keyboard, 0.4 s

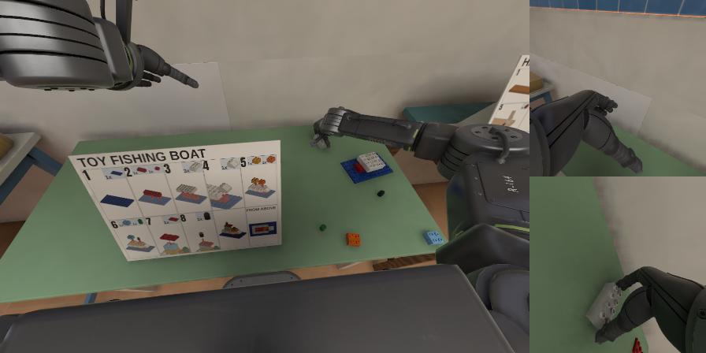R 233 509 530, 39 91 13, -33 1 94, 74, tips 12 -5 105, 19 80 107, 5 83 105, -9 34 56, -17 33 50. L -166 169 340, 46 67 58, 79 -1 -61, 81, tips 13 10 103, 18 -89 104, 3 -89 105, -11 -90 102, -24 -88 86. Base. Camera 532, 0 83 56, 100 0 0

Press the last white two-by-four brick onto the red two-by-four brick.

R> d1 f2 q1 x6 thumb 0 4 0 middle 0 -5 0
